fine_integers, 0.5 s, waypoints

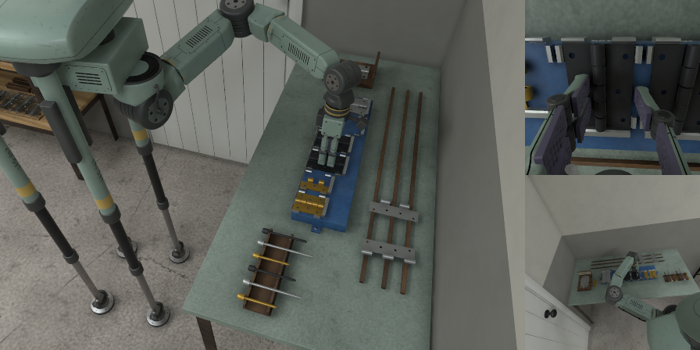R 710 64 54, -1 -5 -100, 15 99 -5, 47. Base. Camera 655 -766 869, -11 66 -75, 99 16 0
71020,6424,5432,-2373,-31237,850,4669,0,0,0

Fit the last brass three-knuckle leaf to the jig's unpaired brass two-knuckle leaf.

71718,16672,8064,4518,-31106,626,8469,3,2,1
